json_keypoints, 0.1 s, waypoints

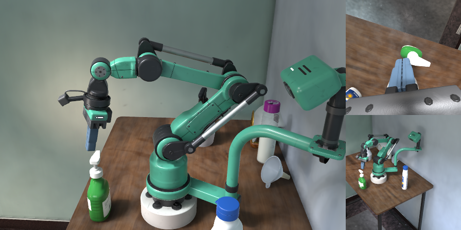R 121 -131 219, 17 -13 -98, -56 -83 1, 0. Camera 615 394 636, -76 -47 -44, -53 85 0
{"arm": {"points": [100.5, -115.3, 336.0, 126.7, -122.6, 218.7, 115.4, -139.1, 218.9]}}

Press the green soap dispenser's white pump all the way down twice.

{"arm": {"points": [87.8, -133.0, 310.7, 111.7, -138.0, 192.5, 94.7, -156.3, 192.5]}}
